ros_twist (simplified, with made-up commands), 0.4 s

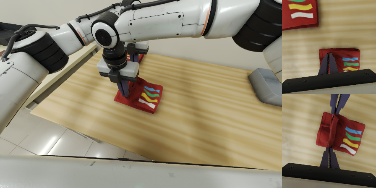R 408 90 87, 5 -1 -100, -19 -98 0, 4. L 564 59 88, -4 0 -100, -19 -98 0, 6. Base. Head 3 53. Camera 144 4 435, 60 3 -80, 5 -100 0

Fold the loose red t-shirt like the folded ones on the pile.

right_twist: {linear: {x: 0.021, y: 0.041, z: -0.062}, angular: {x: 0.01, y: -0.01, z: -0.12}}
right_gripper: {position: 0.002}
left_twist: {linear: {x: 0.017, y: 0.030, z: -0.061}, angular: {x: 0.00, y: 0.01, z: -0.13}}
left_gripper: {position: 0.007}
cmd_vel: {linear: {x: 0.000, y: 0.000}, angular: {z: 0.000}}
head: {pan: 0.00, tilt: 0.00}
